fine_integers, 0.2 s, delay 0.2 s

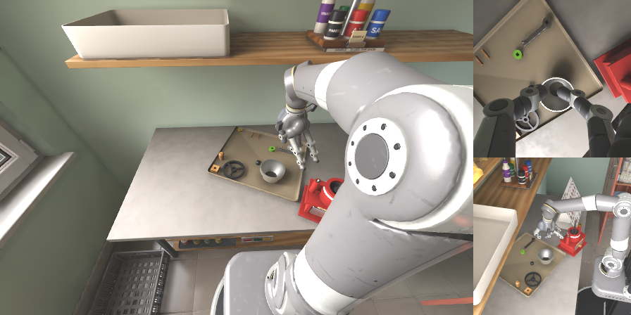R 528 -76 1033, 18 -12 -98, -89 -44 -11, 16, tips 0 -21 176, 30 124 157, 0 18 178, -30 124 157. Base. Camera 19 153 1503, 68 -3 -73, -4 -100 0
52796,-7624,103266,26389,-16535,3408,1597,0,-2084,17564,3034,12450,15684,0,1843,17796,-3034,12429,15673,0,0,0

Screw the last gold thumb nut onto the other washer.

59617,-2919,98317,27534,-13678,4004,1601,0,-2098,17593,3034,12456,15677,0,1838,17789,-3034,12435,15667,4,0,0
